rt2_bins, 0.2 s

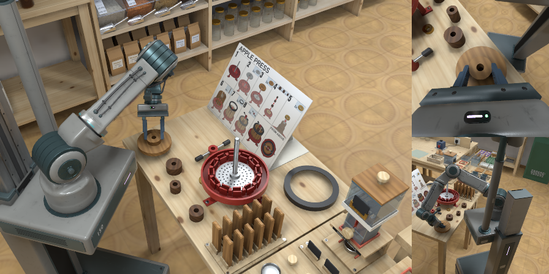R 159 395 833, 20 -64 -75, -96 -29 0, 50. Base. Camera 647 -653 1936, -19 69 -70, 97 26 0

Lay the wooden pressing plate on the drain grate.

0 137 124 166 128 128 128 163 128 128 128
